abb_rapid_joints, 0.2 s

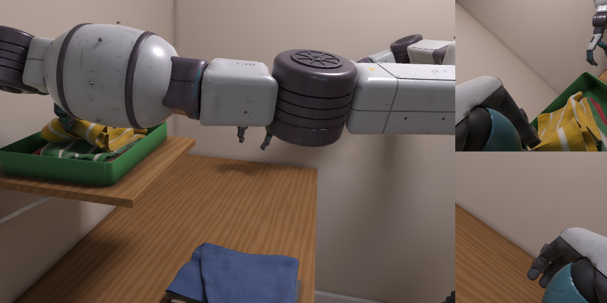R joints 113 81 -122 102 40 -20 55, 697 -538 176, 26 1 -97, 96 6 26, 70, tips 21 13 153, 30 103 154, 6 103 154. L joints 106 28 -78 25 -36 81 84, 962 262 447, 28 -43 -85, -3 89 -46, 0, tips 21 -44 154, 30 -64 155, 6 -63 156. Torso joints 525. Base. Camera 468 974 669, 20 -92 -33, -97 -23 4
T_ROB_R: MoveAbsJ [112.5,81.1,-121.7,101.6,39.8,-19.8,55.0], vmax, fine, tool0;
T_ROB_R: g_MoveTo 69.5;
T_ROB_R: Set_thumb [21.1,13.3,152.9];
T_ROB_R: Set_index [30.2,103.4,154.3];
T_ROB_R: Set_middle [5.9,103.1,154.4];
T_ROB_L: MoveAbsJ [105.6,27.8,-77.8,25.0,-36.1,80.7,84.1], vmax, fine, tool0;
T_ROB_L: g_MoveTo 0.0;
T_ROB_L: Set_thumb [20.9,-44.3,154.2];
T_ROB_L: Set_index [29.6,-63.8,155.1];
T_ROB_L: Set_middle [6.1,-62.6,155.5];
Set_torso [525.3];
Set_base [0.0,0.0,0.0];

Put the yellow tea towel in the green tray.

T_ROB_R: g_MoveTo 69.8;
T_ROB_R: Set_thumb [21.2,13.9,152.8];
T_ROB_R: Set_index [30.1,103.6,154.3];
T_ROB_R: Set_middle [5.9,103.5,154.4];
T_ROB_L: MoveAbsJ [104.5,29.7,-77.4,27.1,-35.7,80.0,84.1], vmax, fine, tool0;
T_ROB_L: Set_thumb [23.2,-66.4,146.7];
T_ROB_L: Set_index [29.0,-49.6,149.5];
T_ROB_L: Set_middle [6.6,-54.6,151.6];
